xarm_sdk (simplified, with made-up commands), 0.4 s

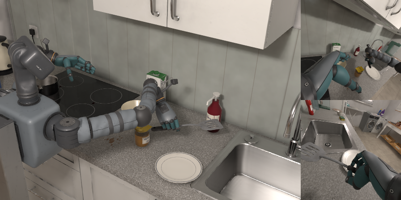R 533 -335 124, 29 -20 -94, -57 -82 0, 5, tips 18 32 107, 18 61 108, 6 44 64, -10 41 57, -21 40 52. L 395 76 326, -10 -83 -54, -97 19 -11, 96, tips 15 12 123, 21 -106 124, 4 -106 125, -13 -107 122, -28 -104 102. Camera -633 -1029 1042, 71 50 -50, 58 -81 1
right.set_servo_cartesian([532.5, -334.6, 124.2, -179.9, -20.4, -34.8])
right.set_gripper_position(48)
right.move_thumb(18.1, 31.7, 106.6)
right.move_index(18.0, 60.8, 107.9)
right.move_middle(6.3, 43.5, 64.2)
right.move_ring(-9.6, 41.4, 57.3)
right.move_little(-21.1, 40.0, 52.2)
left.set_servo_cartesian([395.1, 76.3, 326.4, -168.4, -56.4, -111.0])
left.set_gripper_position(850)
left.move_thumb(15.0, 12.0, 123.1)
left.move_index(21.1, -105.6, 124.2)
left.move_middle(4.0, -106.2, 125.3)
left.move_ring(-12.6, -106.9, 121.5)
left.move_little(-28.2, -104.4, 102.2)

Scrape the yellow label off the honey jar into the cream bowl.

right.set_servo_cartesian([529.1, -334.4, 126.4, -180.0, -20.2, -34.9])
right.set_gripper_position(0)
right.move_thumb(18.1, 37.0, 104.0)
right.move_index(19.0, 55.8, 105.8)
right.move_middle(6.3, 44.5, 63.0)
right.move_ring(-10.1, 42.0, 56.1)
right.move_little(-20.9, 40.5, 51.4)
left.set_servo_cartesian([395.4, 76.2, 326.1, -168.2, -56.4, -111.1])
